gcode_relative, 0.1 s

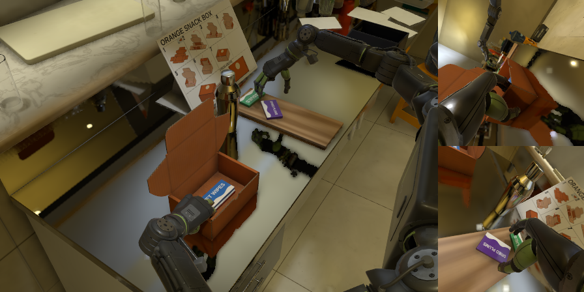R 537 -517 90, 2 1 -100, 82 57 2, 79, tips 15 0 124, 24 94 126, 6 94 126, -10 41 66, -21 39 60. L 527 65 57, 22 -41 -89, 32 89 -33, 33, tips 15 -23 125, 24 -71 126, 6 -71 125, -10 -40 67, -21 -39 60. Base. Camera 198 632 911, 32 -67 -67, -91 -42 -1

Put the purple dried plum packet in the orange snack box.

T1 G91 G1 X1.5 Y-0.6 Z-13.9 A0.1 B0.0 C-0.2 S78.7
